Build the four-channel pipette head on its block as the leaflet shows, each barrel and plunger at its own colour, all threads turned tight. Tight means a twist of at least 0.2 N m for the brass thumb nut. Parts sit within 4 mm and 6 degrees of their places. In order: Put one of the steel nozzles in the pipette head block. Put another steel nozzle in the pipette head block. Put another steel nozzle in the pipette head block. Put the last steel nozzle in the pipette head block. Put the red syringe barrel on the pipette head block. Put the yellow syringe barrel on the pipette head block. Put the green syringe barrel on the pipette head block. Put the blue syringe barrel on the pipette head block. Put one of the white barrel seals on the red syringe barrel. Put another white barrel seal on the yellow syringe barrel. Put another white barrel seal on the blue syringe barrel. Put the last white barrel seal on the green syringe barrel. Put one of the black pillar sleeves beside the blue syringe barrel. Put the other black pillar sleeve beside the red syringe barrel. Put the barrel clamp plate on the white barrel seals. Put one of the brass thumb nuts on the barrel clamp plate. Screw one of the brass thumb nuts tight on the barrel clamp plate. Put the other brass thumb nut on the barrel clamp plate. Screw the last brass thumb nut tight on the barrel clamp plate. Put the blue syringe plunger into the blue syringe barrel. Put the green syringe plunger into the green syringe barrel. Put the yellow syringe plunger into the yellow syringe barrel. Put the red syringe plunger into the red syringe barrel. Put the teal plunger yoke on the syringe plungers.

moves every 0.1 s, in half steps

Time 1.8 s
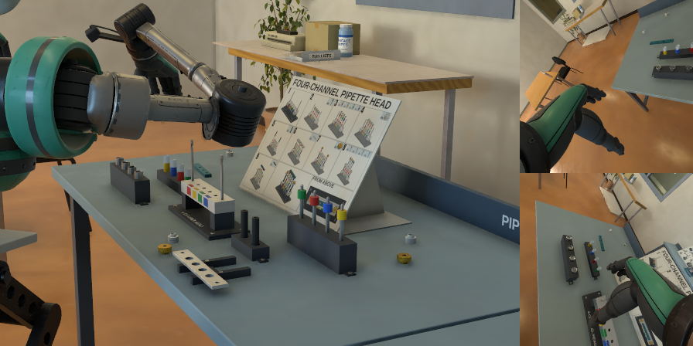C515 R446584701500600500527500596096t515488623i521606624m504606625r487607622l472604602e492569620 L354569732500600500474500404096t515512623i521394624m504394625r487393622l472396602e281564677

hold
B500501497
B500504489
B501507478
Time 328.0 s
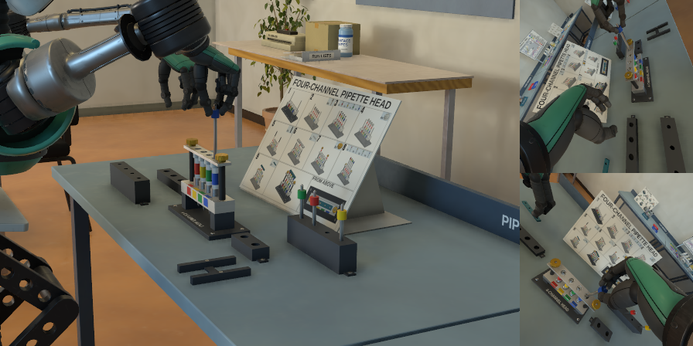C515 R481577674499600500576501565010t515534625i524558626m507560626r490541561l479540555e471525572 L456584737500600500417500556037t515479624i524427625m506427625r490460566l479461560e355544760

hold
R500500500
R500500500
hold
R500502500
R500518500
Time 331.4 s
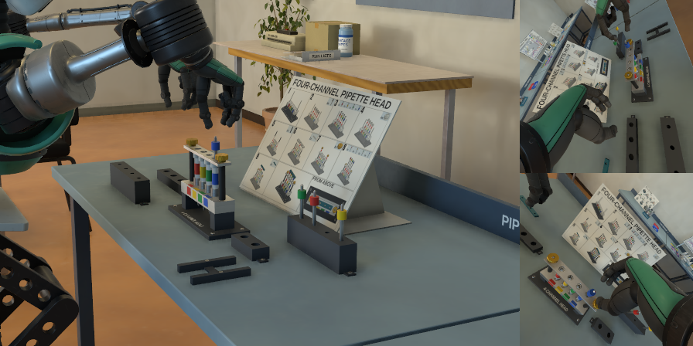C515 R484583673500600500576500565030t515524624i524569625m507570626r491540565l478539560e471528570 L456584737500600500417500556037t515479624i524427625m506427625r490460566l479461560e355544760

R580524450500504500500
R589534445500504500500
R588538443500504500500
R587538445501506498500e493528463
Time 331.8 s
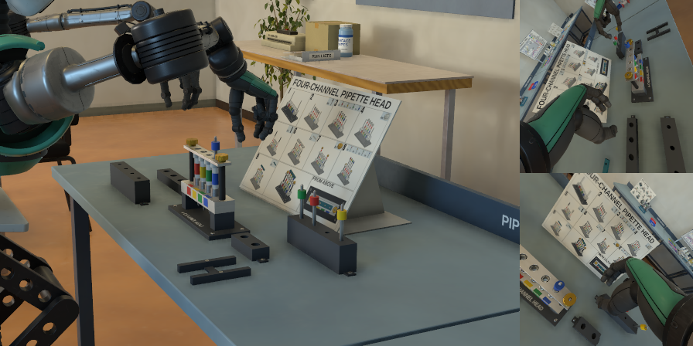C515 R501589662499600500578501562030t515524624i524569625m507570626r491540565l478539560e471535561 L456584737500600500417500556037t515479624i524427625m506427625r490460566l479461560e355544760

R584538445499506497500e493520470
R584536447499504497500
R574542454501504498500
R555554465501504498500
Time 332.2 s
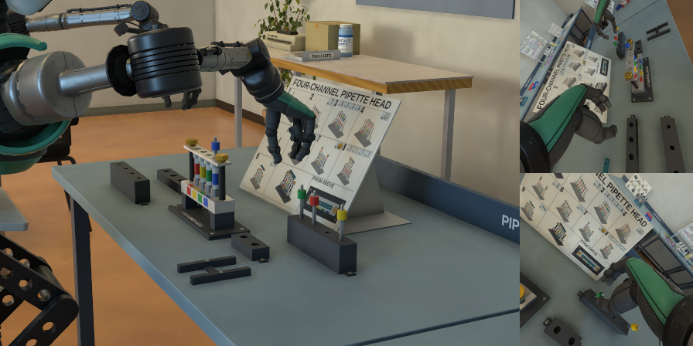C515 R519597651500600500580500560030t515524624i524569625m507570626r491540565l478539560e470540556 L456584737500600500417500556037t515479624i524427625m506427625r490460566l479461560e355544760

R533558478
R515556492500502500500
R503548499
R500536500
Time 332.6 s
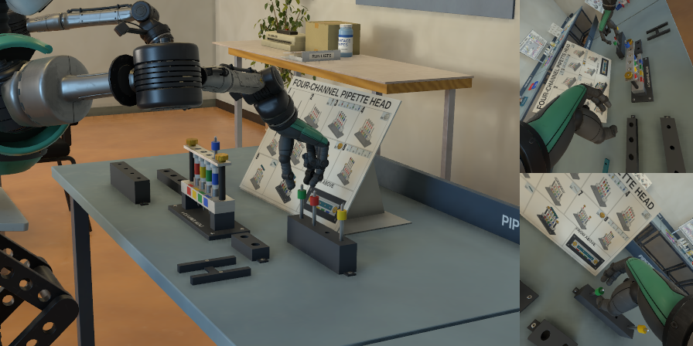C515 R523609648500600500581500559030t515524624i524569625m507570626r491540565l478539560e471545556 L456584737500600500417500556037t515479624i524427625m506427625r490460566l479461560e355544760

R500522500
R498510499
hold
hold
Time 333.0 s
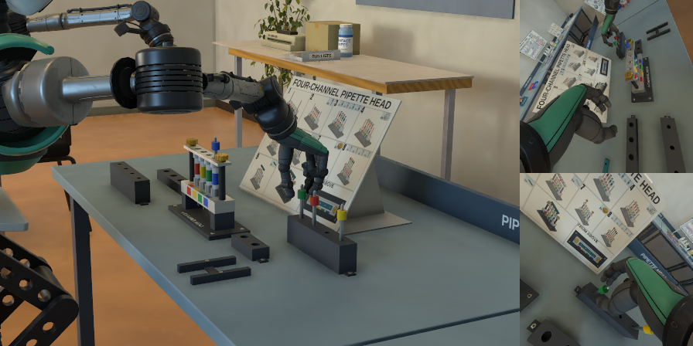C515 R523612648500600500581500559030t515524624i524569625m507570626r491540565l478539560e471546556 L456584737500600500417500556037t515479624i524427625m506427625r490460566l479461560e355544760

hold
R502498501t500505500i500496500m500494499
R504498500
Ri500496500m500495500
Rt500504500i500496500m500496500
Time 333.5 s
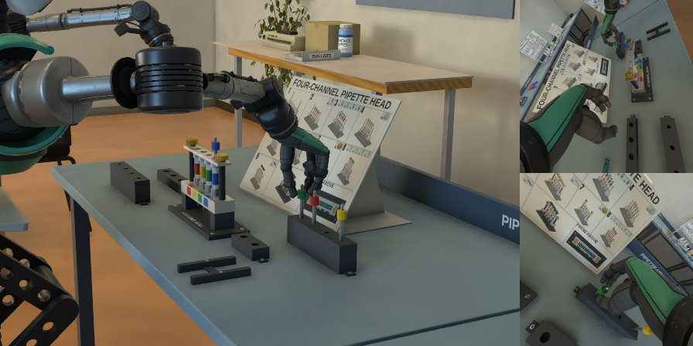C515 R523612648500600500581500559021t515529624i524565625m507564625r491540565l478539560e471546556 L456584737500600500417500556037t515479624i524427625m506427625r490460566l479461560e355544760

Rt500504500i500496500m500496500
Ri500495500m500495500
Rt500504500i500495500m500495500
Rt500504500i500495500m500495500
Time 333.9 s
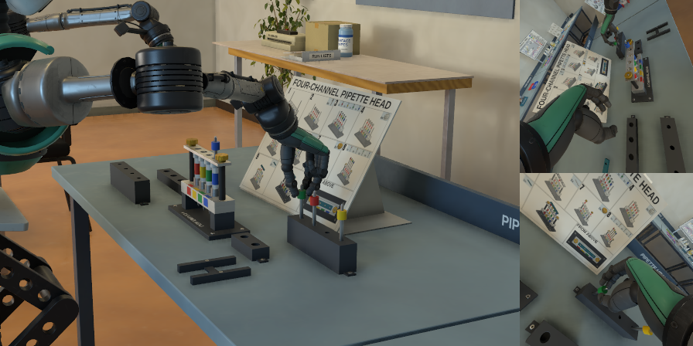C515 R523612648500600500581500559012t515532624i524559625m507559625r491540565l478539560e471546556 L456584737500600500417500556037t515479624i524427625m506427625r490460566l479461560e355544760

Rt500499500i500495500m500501500
Ri500495500
Rt500506498i499499499m499497498
Rt501508498r499501498l501501498
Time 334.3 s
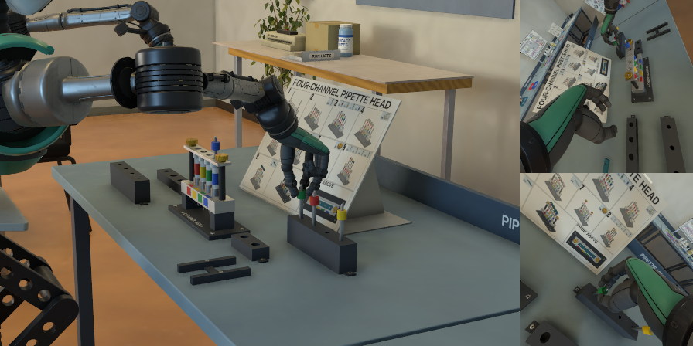C515 R523612648500600500581500559011t515531624i524556626m506559625r491540565l478539560e471546556 L456584737500600500417500556037t515479624i524427625m506427625r490460566l479461560e355544760

Rm500496499r500500497
Rr500500497l501500497
Rt500505499r500500497l500500498
Ri500498500l500500498
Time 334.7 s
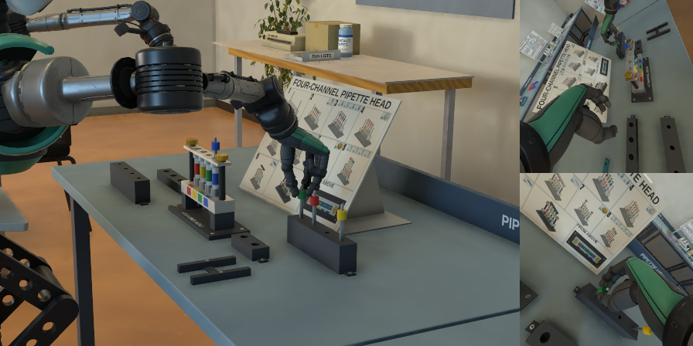C515 R523612648500600500581500559010t516533624i524557625m507559625r490540562l479540556e471546556 L456584737500600500417500556037t515479624i524427625m506427625r490460566l479461560e355544760

hold
hold
R498478499e498486499
R498454499
